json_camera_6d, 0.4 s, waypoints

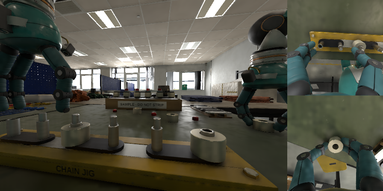R 313 69 265, 1 100 5, -35 -4 93, 30, tips 0 -25 145, 12 23 146, -12 23 146. L -184 12 175, 0 100 6, 99 1 -16, 93, tips 0 52 145, 12 -58 146, -12 -58 146. Base. Camera 103, 0 -100 -5
{"right": {"position": [0.313, 0.069, 0.265], "rotation": [-0.936, 0.023, -0.352, -0.353, -0.044, 0.935], "gripper": 0.030, "thumb": [0.000, -0.025, 0.145], "index": [0.012, 0.023, 0.146], "middle": [-0.012, 0.023, 0.146]}, "left": {"position": [-0.184, 0.012, 0.175], "rotation": [0.161, -0.058, 0.985, 0.987, 0.009, -0.161], "gripper": 0.093, "thumb": [0.000, 0.052, 0.145], "index": [0.012, -0.058, 0.146], "middle": [-0.012, -0.058, 0.146]}, "base": [0.000, 0.000, 0.000]}

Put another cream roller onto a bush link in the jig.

{"right": {"position": [0.299, 0.053, 0.260], "rotation": [-0.936, 0.023, -0.353, -0.353, -0.044, 0.934], "gripper": 0.015, "thumb": [0.000, -0.016, 0.143], "index": [0.012, 0.015, 0.145], "middle": [-0.012, 0.017, 0.145]}, "left": {"position": [-0.147, 0.001, 0.243], "rotation": [-0.027, -0.057, 0.998, 1.000, 0.005, 0.027], "gripper": 0.086, "thumb": [0.000, 0.052, 0.145], "index": [0.012, -0.051, 0.147], "middle": [-0.012, -0.051, 0.146]}, "base": [0.000, 0.000, 0.000]}
